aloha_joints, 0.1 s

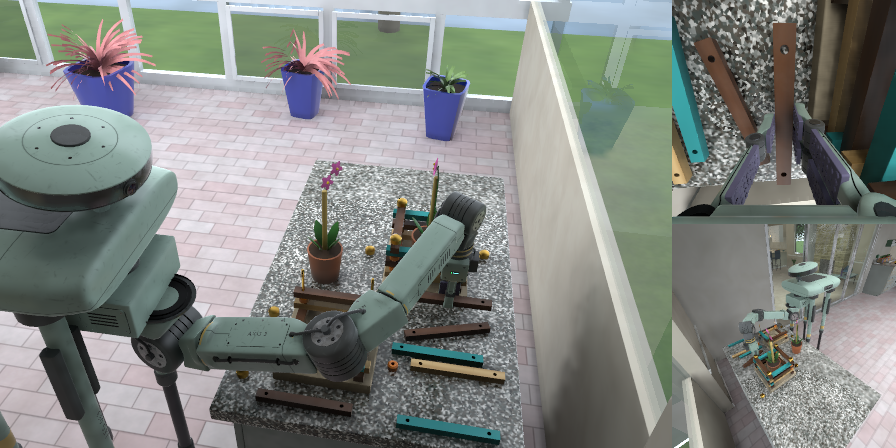R joints 15 104 -76 71 -78 102 -119, 774 245 61, 0 11 -99, 1 99 11, 19. Torso joints 610. Base. Camera 688 -748 967, -14 80 -59, 99 17 0
[0.263, 1.817, -1.322, 1.242, -1.353, 1.786, -2.085, 0.16, 0.610, 0.000, 0.000, 0.000]

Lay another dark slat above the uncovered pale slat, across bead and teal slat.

[0.309, 1.862, -1.283, 1.254, -1.318, 1.847, -2.140, 0.00, 0.610, 0.000, 0.000, 0.000]
